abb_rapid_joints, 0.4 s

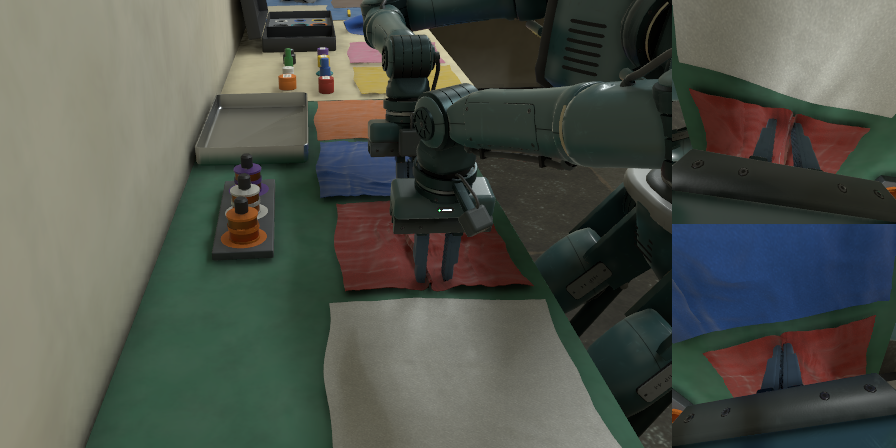R joints 78 23 -90 116 -103 80 3, 340 5 15, 0 17 -98, -100 0 0, 2. L joints 99 65 -114 131 -94 67 -24, 333 208 17, 1 -17 -99, 100 0 1, 22. Torso joints 267. Base. Camera 476 939 449, -3 -89 -45, -100 4 -1
T_ROB_R: MoveAbsJ [78.0,23.1,-90.2,116.3,-102.8,80.4,3.0], vmax, fine, tool0;
T_ROB_R: g_MoveTo 1.9;
T_ROB_L: MoveAbsJ [99.0,64.7,-113.8,131.2,-93.8,66.6,-24.3], vmax, fine, tool0;
T_ROB_L: g_MoveTo 21.8;
Set_torso [267.5];
Set_base [0.0,0.0,0.0];

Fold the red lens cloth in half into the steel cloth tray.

T_ROB_R: MoveAbsJ [77.8,23.0,-90.4,116.2,-102.9,80.3,2.9], vmax, fine, tool0;
T_ROB_R: g_MoveTo 0.1;
T_ROB_L: MoveAbsJ [98.5,64.9,-114.0,131.6,-94.8,66.2,-23.9], vmax, fine, tool0;
Set_base [-0.2,0.1,0.0];
